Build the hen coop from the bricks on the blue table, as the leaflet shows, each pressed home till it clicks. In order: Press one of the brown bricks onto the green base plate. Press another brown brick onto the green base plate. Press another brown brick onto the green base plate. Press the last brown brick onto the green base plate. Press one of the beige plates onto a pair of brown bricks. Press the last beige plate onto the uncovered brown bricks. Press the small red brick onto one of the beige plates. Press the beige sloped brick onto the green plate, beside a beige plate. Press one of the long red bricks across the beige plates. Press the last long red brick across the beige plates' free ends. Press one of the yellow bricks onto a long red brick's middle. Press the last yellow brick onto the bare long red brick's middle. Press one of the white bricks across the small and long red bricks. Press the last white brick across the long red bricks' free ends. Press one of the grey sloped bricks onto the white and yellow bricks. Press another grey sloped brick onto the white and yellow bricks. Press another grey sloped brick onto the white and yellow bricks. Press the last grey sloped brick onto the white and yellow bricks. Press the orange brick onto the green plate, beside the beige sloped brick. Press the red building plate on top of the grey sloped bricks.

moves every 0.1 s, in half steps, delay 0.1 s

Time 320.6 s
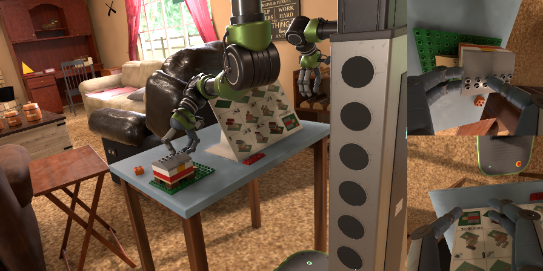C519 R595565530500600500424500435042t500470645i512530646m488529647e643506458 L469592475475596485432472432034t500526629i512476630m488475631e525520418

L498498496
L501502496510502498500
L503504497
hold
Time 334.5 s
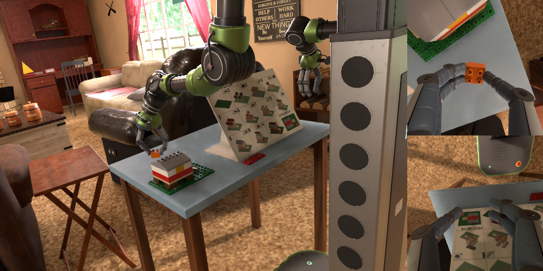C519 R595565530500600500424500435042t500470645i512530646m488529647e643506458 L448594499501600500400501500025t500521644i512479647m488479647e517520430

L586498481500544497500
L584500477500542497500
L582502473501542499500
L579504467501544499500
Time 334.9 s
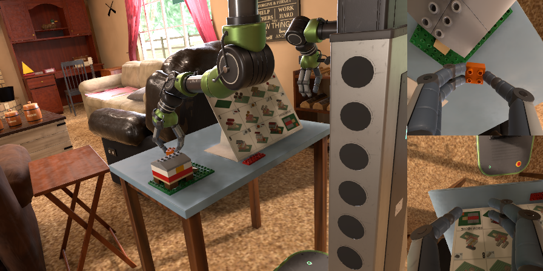C519 R595565530500600500424500435042t500470645i512530646m488529647e643506458 L463594496502600500403502525025t500521644i512479647m488479647e525520418

L578506463500544497500
L573510459500544497500
L570514453500542497500
L566518449500542497500
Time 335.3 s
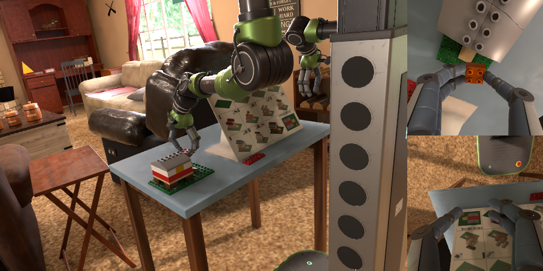C519 R595565529500600500424500435042t500470645i512530646m488529647e643506458 L476595489502600499413503550025t500521644i512479647m488479647e532519406

L556524448500542497500
L548530451500542497500t500471486m500527488
L531536463500532500500
L517536478500520500500
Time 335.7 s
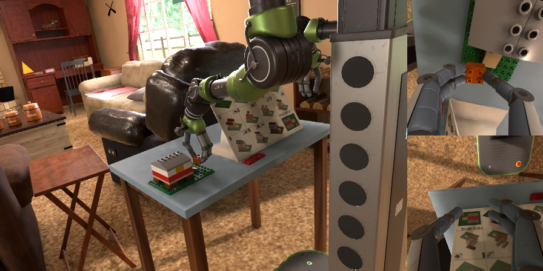C519 R596565529500600500424500435042t500470645i512530646m488529647e643506458 L486600481503600498429504570025t500521644i512479647m488479646e537516397

L505526491500510500500
hold
hold
hold
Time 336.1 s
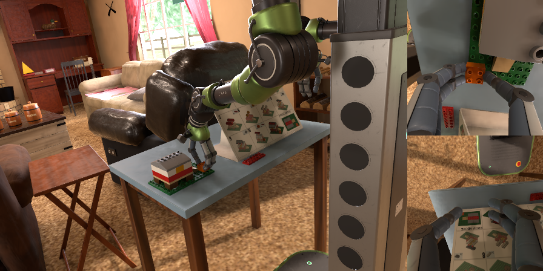C519 R595565529500600500424500435042t500470645i512530646m488529647e643506458 L487604479503600497434504575025t500521644i512479647m488479646e537516397

hold
L500506500
L501510501
L501512501
L499510501
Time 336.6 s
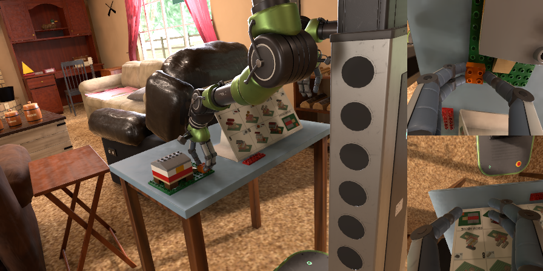C519 R596565529500600500424500435042t500470645i512530646m488529647e643506458 L487605479503600497433504575025t500521644i512479647m488479646e537516398

L499506501
L500504503
L499500501
L497500500
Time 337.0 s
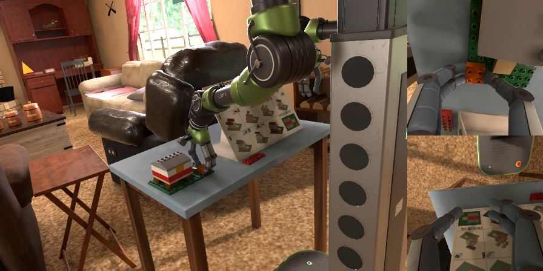C519 R596565529500600500424500435042t500470645i512530646m488529647e643506458 L487606479503600497434504575025t500521644i512479647m488479646e537517398

L497500497
L498500496
L503500494
L504500496
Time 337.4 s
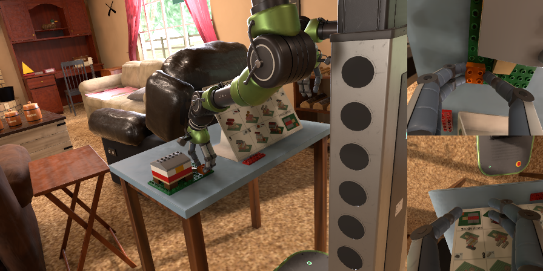C519 R596565529500600500424500435042t500470645i512530646m488529647e643506458 L487606479503600497433504575025t500521644i512479647m488479646e537516398

L506500500
L504502501
L501502501
L500506500
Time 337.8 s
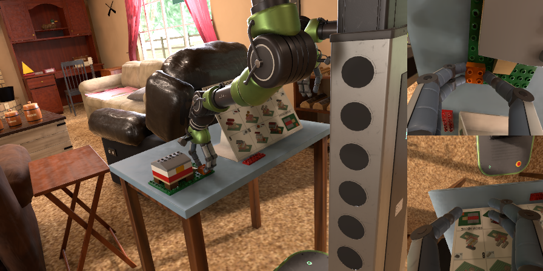C519 R595565529500600500424500435042t500470645i512530646m488529647e643506458 L487606479503600497434504575025t500521644i512479646m488479646e537516398

L500510500
L500516497
L501520496
L503522494
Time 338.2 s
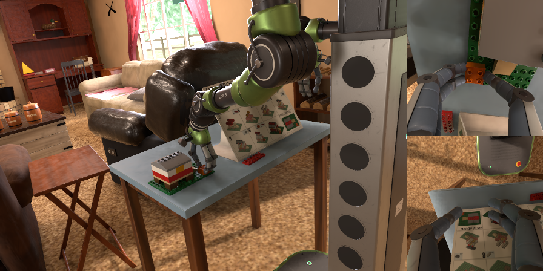C519 R596565529500600500424500435042t500470645i512530646m488529647e643506458 L487607479503600498434503575025t500521644i512479646m488479646e537516398

L503518494
Lt500470484i500526489m500526489
hold
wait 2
L501508499t500475489i500522492m500522492
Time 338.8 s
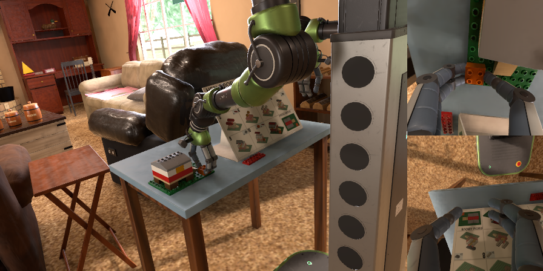C519 R596565529500600500424500435042t500470645i512530646m488529647e643506458 L487607479502600498434503575025t500521643i512479646m488479646e537516398

L501502499500500500500t500482494i500515496m500515496
L500500500t500494498i500505499m500505499
Lt500501500i500499500m500499500
Lt500501500i500498500m500498500
Lt500502500
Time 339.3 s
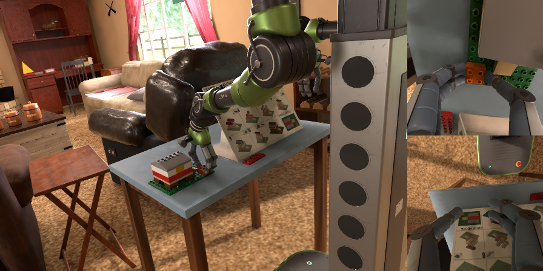C519 R596565529500600500424500435042t500470645i512530646m488529647e643506458 L487607479502600498434503575029t500523644i512477646m488477646e537516398

hold
L500498500
L500480500
L503462500500498500500
L509448502500492500500
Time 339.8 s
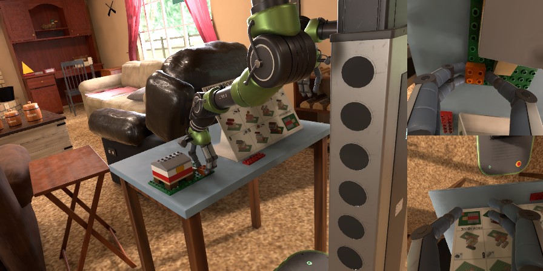C519 R595565529500600500424500435042t500470645i512530646m488529647e643506458 L487606479502600498434503575031t500524644i512476646m488476646e537516397

L520446508500482500500t500503501i500495500m500495500
L543452515500470500500t500505501
L563462526500458500500t500505501
L585472535501448501500i500498500m500498500
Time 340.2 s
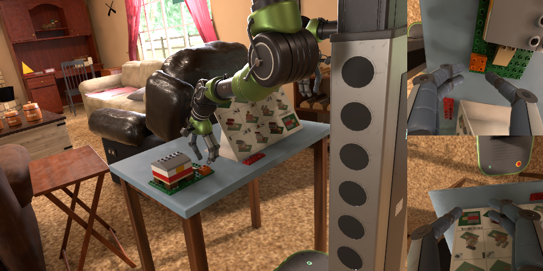C519 R596565529500600500424500435042t500470645i512530646m488529647e643506458 L492597480503600498425503566038t500528645i512472646m488472646e534515393

L598480541503442503500t500502501
L612488549502436504500i500499500m500499500
L623498553500430503500
L628512556499428501500
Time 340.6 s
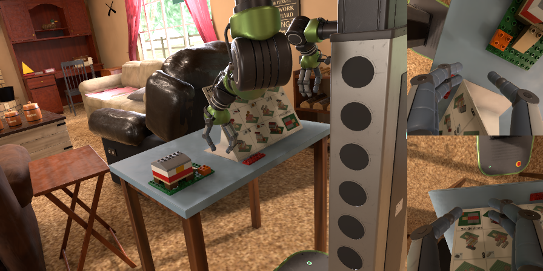C519 R595565529500600500424500435042t500470645i512530646m488529647e643506458 L509594487501600500407501537042t500530646i512471647m488471647e522518399

L627524551500428500500
L599536540500438500500
L569542525499454499500
L534532513499472499500
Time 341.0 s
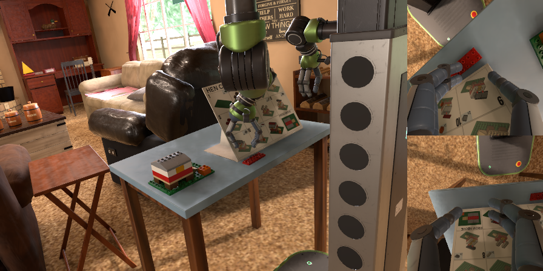C519 R596565530500600500424500435042t500470645i512530646m488529647e643506458 L529598496499600501400499497043t500530646i512471647m488471647e522520417

hold
L503504500499496499500
hold
hold
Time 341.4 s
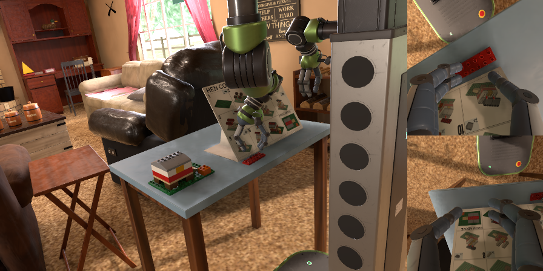C519 R596565530500600500424500435042t500470645i512530646m488529647e643506458 L532601497499600500401499489043t500530646i512471647m488471647e523520421

L501514499t500495500i500504500m500504500
L501526499500502497500t500487500i500512500m500512500
L501532499t500487500i500512500m500512500
L500528497t500487500i500512500m500512500
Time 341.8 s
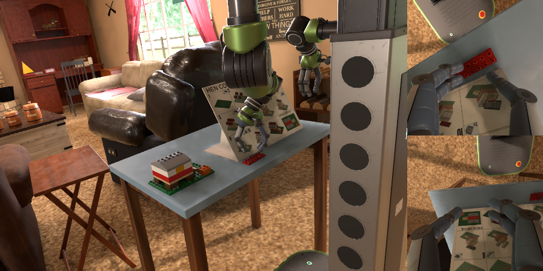C519 R596565530500600500424500435042t500470645i512530646m488529647e643506458 L532604497500600500401500489028t500522646i512477647m488477647e524520421

Lt500494500
Lt500495500i500505500m500505500
Lt500498500i500501500m500501500
Lt500492497i500505498m500505498
